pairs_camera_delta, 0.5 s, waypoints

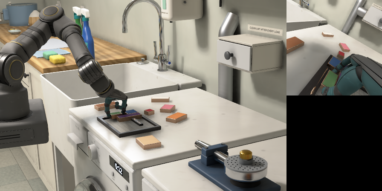R -94 61 1644, -11 84 54, 90 -14 41, 24, tips 13 14 104, 12 63 105, 5 38 53. Base. Camera 1373, -4 -96 -27

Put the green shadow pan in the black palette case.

position x=+0 y=+4 z=+1 rotation rx=+0.0 ry=+0.1 rz=+0.0 grip=-15 thumb thumb_x=+0 thumb_y=+11 thumb_z=-2 index index_x=+1 index_y=-11 index_z=-2 middle middle_x=+0 middle_y=+0 middle_z=+0 | base forward=+0 left=+0 turn_left=+0.0
